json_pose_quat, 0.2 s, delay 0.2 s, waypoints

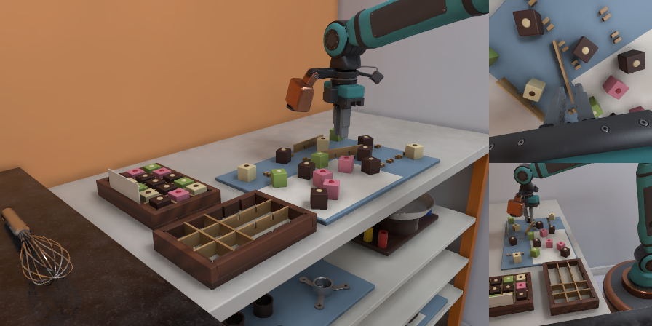R 722 53 81, 0 1 -100, -99 11 0, 16. Camera -91 720 371, 85 -41 -34, -45 -89 -3
{"arm": {"position": [0.722, 0.053, 0.081], "rotation": [0.002, -0.669, 0.743, 0.004], "gripper": 0.016}}

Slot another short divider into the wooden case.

{"arm": {"position": [0.729, 0.040, 0.068], "rotation": [0.001, -0.677, 0.736, 0.003]}}
